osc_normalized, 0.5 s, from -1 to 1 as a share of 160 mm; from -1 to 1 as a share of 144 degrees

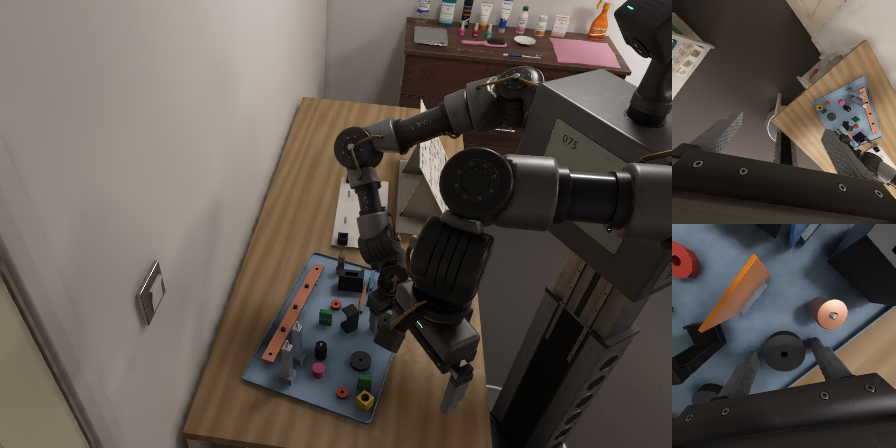R 334 -261 800, 0 0 -100, -98 -17 0, 72. L 608 177 1339, 0 0 -100, 0 -100 0, 110. Base. Camera 929 482 1952, -37 -65 -66, -89 46 5

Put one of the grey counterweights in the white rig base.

[0.000, 0.003, 0.000, -0.001, 0.000, 0.000, 0.24, 0.000, 0.000, 0.000, 0.000, 0.000, 0.000, -1.00, 0.000, 0.000, 0.000]
